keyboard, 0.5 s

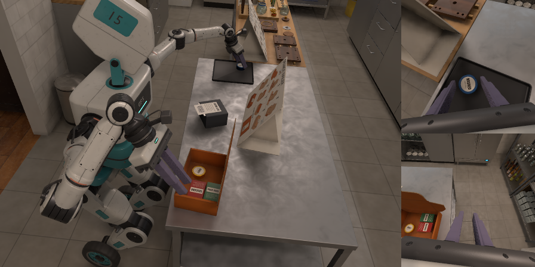R -12 668 542, 56 81 -16, -27 0 -96, 26. L 292 980 1740, 43 88 22, 46 0 -89, 69. Base. Camera 1023, 3 67 74, 100 -5 0

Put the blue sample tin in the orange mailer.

L> f16
